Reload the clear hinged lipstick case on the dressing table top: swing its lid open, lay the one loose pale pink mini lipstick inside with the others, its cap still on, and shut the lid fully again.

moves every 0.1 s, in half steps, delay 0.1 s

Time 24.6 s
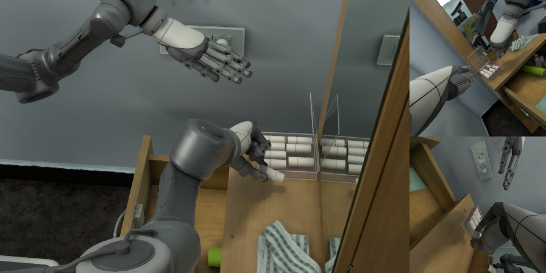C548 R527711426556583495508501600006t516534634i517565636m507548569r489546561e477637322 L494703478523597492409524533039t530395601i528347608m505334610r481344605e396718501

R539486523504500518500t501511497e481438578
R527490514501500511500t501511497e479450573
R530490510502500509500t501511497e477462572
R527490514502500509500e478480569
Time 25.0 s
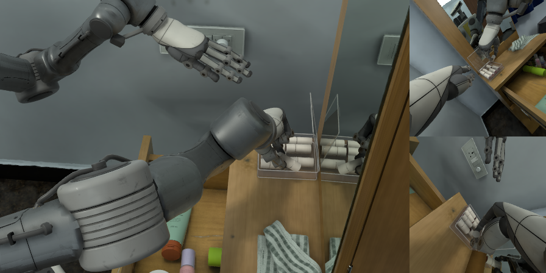C548 R535709431544590496508501600006t516534634i517565636m507548568r489546560e473624338 L494703478523597492409524533039t530395601i528347608m505334610r481344605e396718501

R524490519502502509500e494522540
R517494515502500509500e508552508
R508500502500500506500
hold
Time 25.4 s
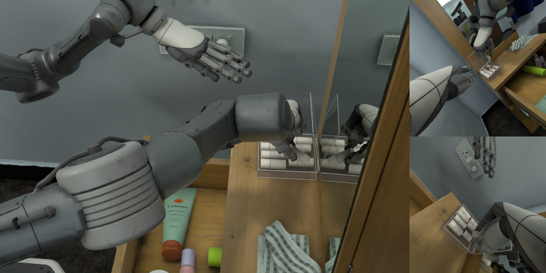C548 R540708434538593498508499600006t516534634i517565636m507548568r489546560e471626346 L494703478523597492409524533039t530395601i528347608m505334610r481344605e396718501

R496496499t501507498i501493498
Rt501504499i500495499m500500501r500500501
R498498499500500500500m500500503r500499503
R499502498
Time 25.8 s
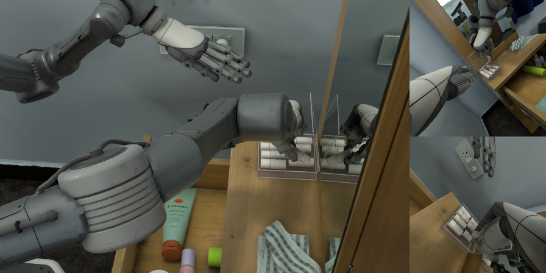C548 R540708434538593497508500600006t516534634i517565636m507548568r489546560e472627346 L494703478523597492409524533039t530395601i528347607m505334610r481344605e396718501

R503516497m499500503
R507528496
R509532498 Li500499498
R509528498
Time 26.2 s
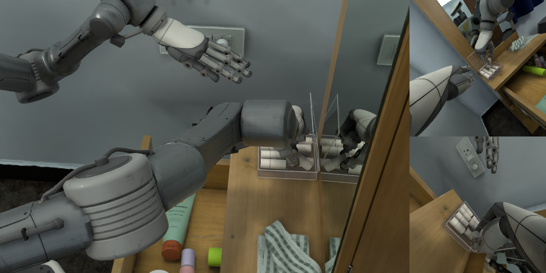C548 R542712434537593497508500600006t516534634i517565636m507548571r489545563e472631346 L494703478523597492409524533039t530395601i528347607m505334610r481344605e396718501

R507522498 Li500499498
R505516497 Li500499498
Li500499498
Rt501505499i501494498r500500501 Li500499498
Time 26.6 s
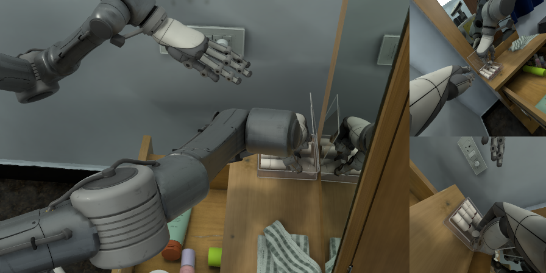C548 R543717434537593497508500600006t516534634i517565636m507548571r489545563e472637347 L494703478523597492409524533037t530395601i528350610m505334610r481344605e396718501

Rt501506499i501493498 Li501496496
Rt501508498i501492497m500500499r500500499
Rt501506498i501494498
Rt500502500i500499500r500500499 Li500497496
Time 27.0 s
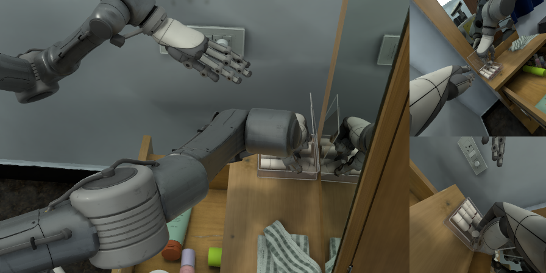C548 R543717434537593497508500600006t516534634i517565636m507548571r489545563e472637347 L494703478523597492409524533038t530395601i529348609m505334610r481344605e396718501

Rt500499500i500501500m500500501r500500501 Li500497496
hold
Rt500499500i500501500
R499500498t500499500i500502500
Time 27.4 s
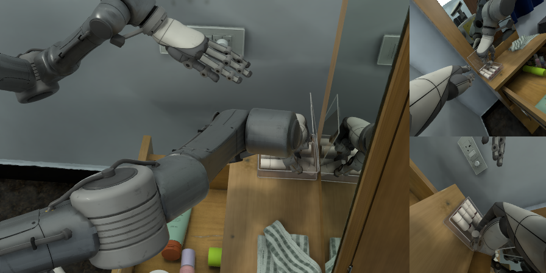C548 R544717434537593497508500600008t516532634i517566635m507548572r489545563e472637347 L494703478523597492409524533039t530395601i528347607m505334610r481344605e396718501

Rt499497500i499505500 Li501496495
Rt499495500i499508500m500500502r500499503
Rt499494500i499509500r500499505 Li500498497
Rt500498500i499507500m500501504r500499505 Li500498497
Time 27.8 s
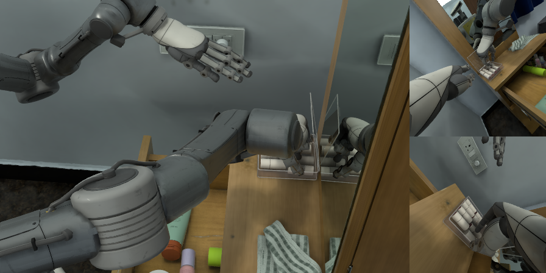C548 R544717434537593497508500600014t515528634i517570635m507548573r489545565e472638347 L494703478523597492409524533040t530395601i529345604m505334610r481344605e396718501

Rt500501500i499505501m500500502r500499504
Rt500503500m500500502r500499503 Li500498497
R496496499m500500502
R492486498i500499500
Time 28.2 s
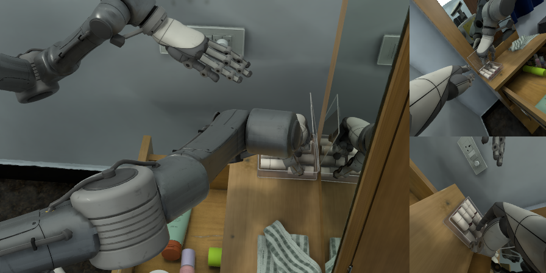C548 R544717434537593497508500600017t515529634i516576636m507548576r489543570e472638347 L494703478523597492409524533039t530395601i529346606m505334610r481344605e396718501

R487468501499500498500m500500502 Li501497496
R480440507499500489500i500497500m500500502e486420515
R476420512499500481500i500497500e475392524
R478408511498500477500m500500502e483414502 Li500498497
